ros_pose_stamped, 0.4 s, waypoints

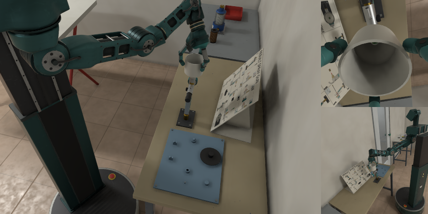R 187 571 1100, 0 0 -100, -97 23 0, 86, tips 0 -51 152, 45 26 152, -44 25 153. Base. Camera 718 -205 1735, -49 52 -70, 71 70 2
pose: {position: {x: 0.1873, y: 0.5706, z: 1.1004}, orientation: {x: -0.619, y: 0.786, z: 0.002, w: 0.002}}
gripper: {position: 0.0857}
thumb: {thumb_x: 0.0000, thumb_y: -0.0505, thumb_z: 0.1523}
index: {index_x: 0.0452, index_y: 0.0261, index_z: 0.1522}
middle: {middle_x: -0.0440, middle_y: 0.0254, middle_z: 0.1525}
base: {forward: 0.0000, left: 0.0000, turn_left: 0.000}

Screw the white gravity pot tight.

pose: {position: {x: 0.1875, y: 0.5697, z: 1.0990}, orientation: {x: -0.888, y: 0.460, z: 0.001, w: 0.001}}
gripper: {position: 0.0890}
thumb: {thumb_x: 0.0000, thumb_y: -0.0528, thumb_z: 0.1523}
index: {index_x: 0.0462, index_y: 0.0265, index_z: 0.1521}
middle: {middle_x: -0.0456, middle_y: 0.0264, middle_z: 0.1525}
base: {forward: 0.0001, left: 0.0000, turn_left: -0.001}
